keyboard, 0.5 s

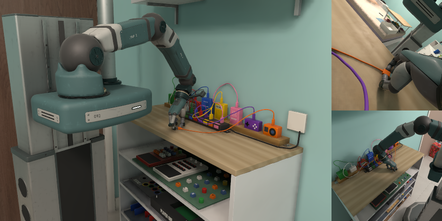R 55 379 1186, 8 100 -6, -63 0 -77, 5, tips 18 32 107, 18 61 108, 7 44 74. Base. Camera 376, 0 24 97, 100 -1 0

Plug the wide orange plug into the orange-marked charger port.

> x5 thumb 0 5 -3 index 1 -6 -3 middle 0 0 -4
